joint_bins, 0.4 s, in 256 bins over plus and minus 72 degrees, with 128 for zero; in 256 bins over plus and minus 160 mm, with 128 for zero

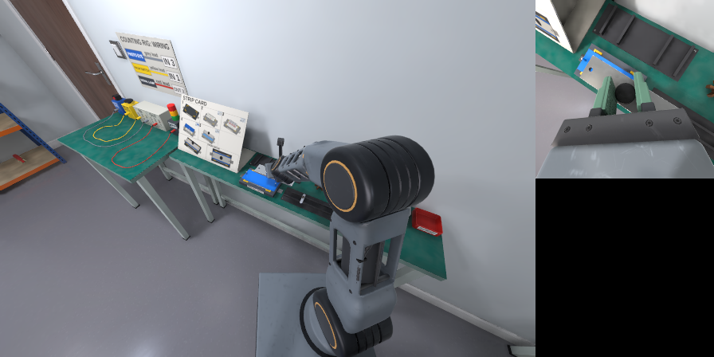R joints -18 16 122 45 -7 139, 549 143 140, 71 15 -69, 21 -98 1, 29. Torso joints 441. Base. Camera 19 167 667, 67 1 -74, 1 -100 0

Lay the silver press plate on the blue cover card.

119 151 108 144 122 119 53 128 128 128 128
